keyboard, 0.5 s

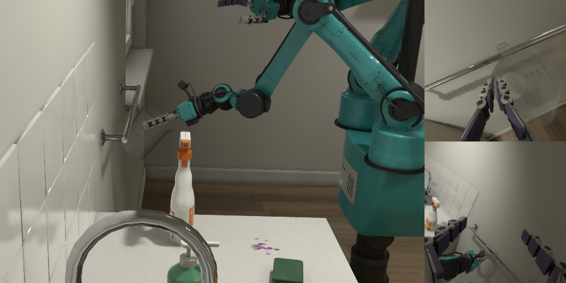R 63 230 1918, -83 7 -55, -55 -28 79, 116. L -169 586 1877, -90 42 11, 16 9 98, 6. Camera 720, 2 32 95, 100 -5 0

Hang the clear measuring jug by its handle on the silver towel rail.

L> f2 w1 x5
